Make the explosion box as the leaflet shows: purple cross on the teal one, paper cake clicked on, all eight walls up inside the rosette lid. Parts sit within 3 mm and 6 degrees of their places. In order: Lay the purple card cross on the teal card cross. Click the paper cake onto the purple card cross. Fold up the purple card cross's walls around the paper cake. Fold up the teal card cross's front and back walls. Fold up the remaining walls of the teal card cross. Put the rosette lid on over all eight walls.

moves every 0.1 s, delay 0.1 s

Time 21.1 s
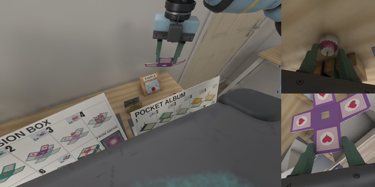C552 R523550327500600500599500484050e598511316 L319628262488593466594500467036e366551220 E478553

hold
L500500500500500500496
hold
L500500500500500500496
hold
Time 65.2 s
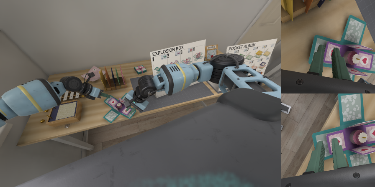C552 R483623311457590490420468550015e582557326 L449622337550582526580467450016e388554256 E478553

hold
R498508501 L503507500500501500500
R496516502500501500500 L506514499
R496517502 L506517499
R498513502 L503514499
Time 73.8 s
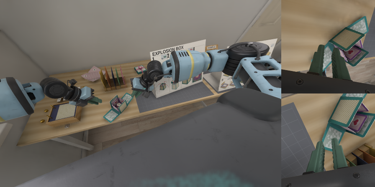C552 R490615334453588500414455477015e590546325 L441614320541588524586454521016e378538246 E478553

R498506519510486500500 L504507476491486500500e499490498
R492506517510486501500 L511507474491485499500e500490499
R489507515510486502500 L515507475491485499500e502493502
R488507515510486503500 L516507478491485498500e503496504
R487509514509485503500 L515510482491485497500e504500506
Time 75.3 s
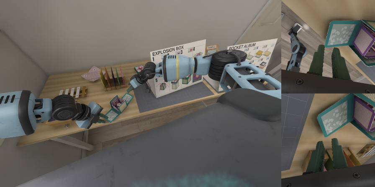C552 R479623350442582502449466421015e581554327 L453623299536592516552466579016e379535248 E478553

R485491475488500508500e500505499 L514492522512500492500e500505500
R483491473487500509500 L516491526513500491500
R482492473488500508500 L516492526512500492500
R486498477492500505500 L513499521508500495500
R489502483 L510503517
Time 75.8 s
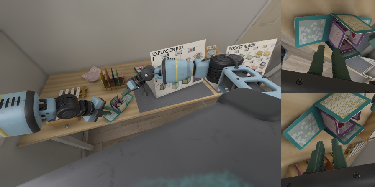C552 R472619337432572487454444430015e581558326 L460619311548581534546444569016e380539249 E478553

R493504489499500501500 L508503512
R495502492 L505501508
R497501495 L504501506
L503500505
R499500499 L504500505
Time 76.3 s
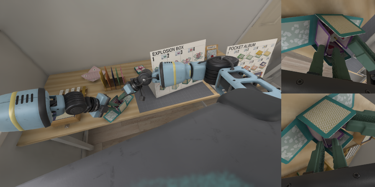C552 R468620331430570485456441432015e579559326 L464620317549579536545441568016e383542254 E478553

R499500499 L504501505
hold
R501499501 L499499500
R504494505 L496494494e495493495
R508490512501500499500 L491490487e491489490
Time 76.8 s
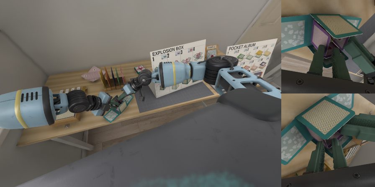C552 R468620331430570485456441432015e579559326 L466620319549579536545441568016e385542255 E478553

R516493524506500496500 L483493475495500503500
R522499534510500493500 L477499465489500507500
R522508533512500491500 L477508465487500509500
R519514529513500491500 L480514470487500509500
R514514520510500493500 L485515478489500507500
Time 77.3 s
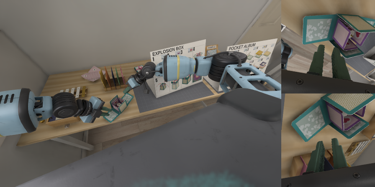C552 R476619344437577494451455425015e582554327 L456619305542587526549454574016e379536248 E478553

R508511513507500496500 L491511486492501505500e503497503
R504506506504500498500 L496507493e503497503
L499502499
hold
hold
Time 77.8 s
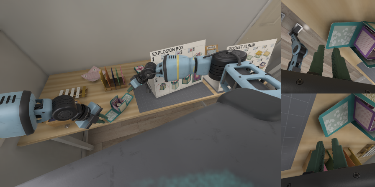C552 R480624351443582504449467421015e582554327 L452624298535592515552467579016e379535248 E478553

R500500500
hold
R499505499 L501504501
R498512498 L502513502
R498517497 L502518503500499500500
R498517498e494505501 L501517503
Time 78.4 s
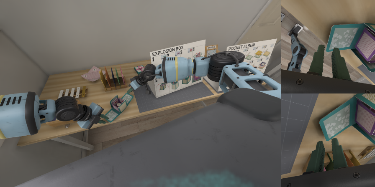C552 R480627350443582503449467421015e581555327 L452628299535592515552467579016e380537250 E478553

R498513498 L501513502
R498506498 L501507502
R498503496 L503502504
R498501495 L504501505
R498498496499500500500 L503498504
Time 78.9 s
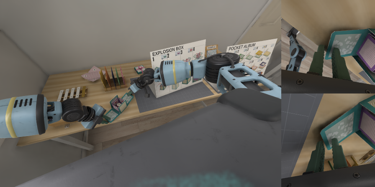C552 R479632348443582504449467421015e579557327 L454632301535592515552467579016e382540252 E478553

R498492497498500501500 L501492502502500499500
R497488497497500502500 L501488502504500498500
R497486496496500503500 L503486504504500497500e496493495
R496484494495500503500 L505484506504500496500e498492497
R495484492495500503500 L505483509505500496500
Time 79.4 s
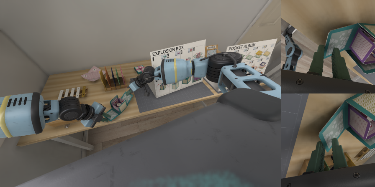C552 R477626346440580499450461423015e580556327 L455627303538590520550462577016e381539251 E478553

R494484490495500504500 L506483510506500497500
R492484489494500504500 L508484511506500497500
R492487487494500504500 L509486513506500496500
R491489486494500504500 L509489514506501496500
R492492487494500503500 L508492513505500496500
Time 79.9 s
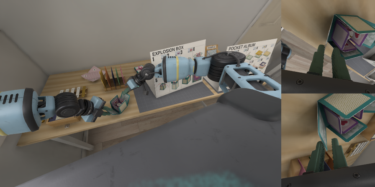C552 R473618340435575491453450427015e581555327 L459618309544585530547450572016e380537250 E478553

R492494488495499503500 L509494512505500496500
R492496489496499503500 L507496511504500497500
R493498491497500503500 L506498509503500498500
R496499494497500502500 L504498506503500499500
L502499503
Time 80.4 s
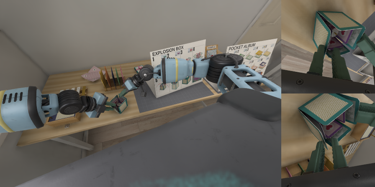C552 R470616334431571485456442432015e581557327 L463616315549580536545442568016e381539251 E478553

hold
R500500500
hold
R499500498 L501500502
R497499496 L504500505
R496499495 L506500507e507498508
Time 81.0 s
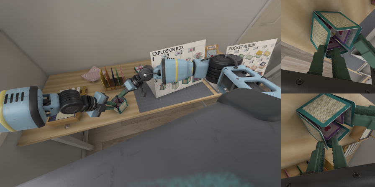C552 R469616333431570484456441432015e581557327 L463616316549579537545441567016e382539252 E478553

R496500495 L505501507
R497501496 L503500505
hold
R502497502 L498497498
R506492508 L494492492
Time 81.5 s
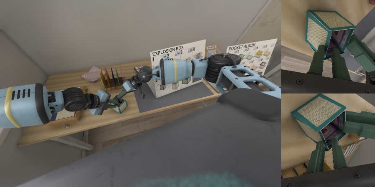C552 R468615331431570484456441432015e579557327 L465616318549579536545441567016e384539254 E478553

R510486514 L491486485
R513481519 L488482480
R511484517 L489485483
R505492508 L495492492
hold
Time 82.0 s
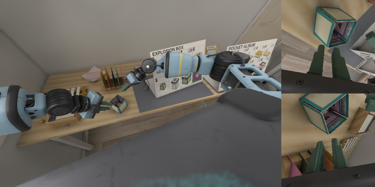C552 R473608339431570484456441432015e584555327 L460608311549579537545441567016e378535246 E478553

hold
hold
R503496500501500498520 L497497499500501502520
R506491499502500495500 L494493498500503504500e502487500
R512484498502500491500 L491487497500507508500e503480500
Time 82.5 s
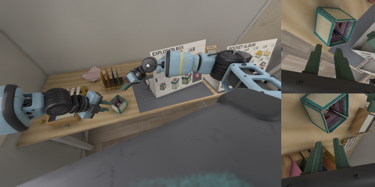C552 R474607339432572485455443432028e584554326 L459607310548580536547442567033e378534246 E478553

R517478497503500487500e501469503 L488482496499510512500
R522475496503500484500e502465501 L484482494499512514500
R525475495503500483500e500467500 L481484493499512513500
R527477495503500483500 L477489492498512513500
R528478495503500483500 L475492491497513513500
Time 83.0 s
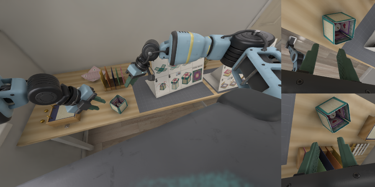C552 R485594337454588490442461429035e585538327 L451599307535590526571456556036e378522244 E478553

R528477495504499483500 L474492491497513513500
R529477494503499483500 L473495491496513513500
R529477494503500483500 L473495491496514512500
R529477495503500484500 L473495491496514511500e500491495
R525480495503499486500 L473494491495514511500
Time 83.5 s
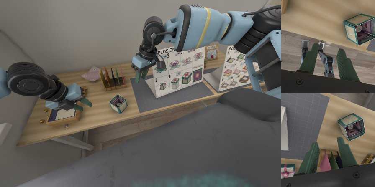C552 R501581335483599497433486427035e587524325 L436595302518598513591479536036e377518240 E478553

R520483496502500488500 L473494490494514511500
R514489497501500491500 L475495491495512510500
R508493499501500494500 L479496493496510508500
R504497499 L485497496497508506500
L491498497498505504500
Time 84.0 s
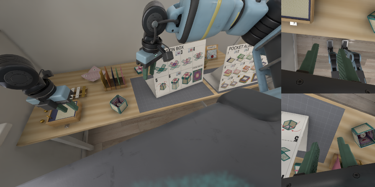C552 R509574334500600500432500427035e586517323 L423592297502600502599497515036e377514237 E478553

hold
L499500500499500500500
hold
hold
hold
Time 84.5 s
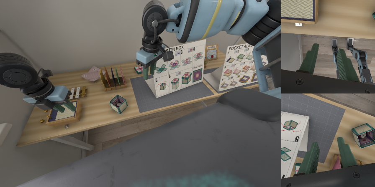C552 R510574333500600500432500427035e586517323 L422592297500600500599500512036e377514237 E478553

B502497506
B505492516
B509486528
B512481538
B515476548
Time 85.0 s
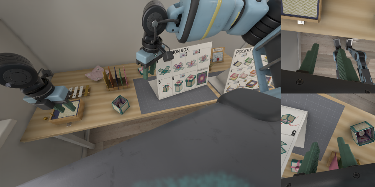C552 R509574334500600500432500427035e587517322 L422592297500600500599500512036e377514238 E478553

B518472556
B520470562
B522468566
B523467569
B523466569
